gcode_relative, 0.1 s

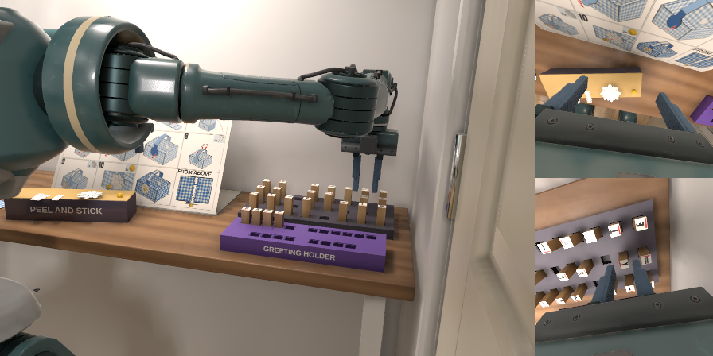R 455 -554 83, 1 0 -100, -2 -100 0, 28. L 356 -26 148, -1 0 -100, 0 -100 0, 110. Base. Camera -530 -570 353, 94 22 -26, 23 -97 3

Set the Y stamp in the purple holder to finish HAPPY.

G4 P0
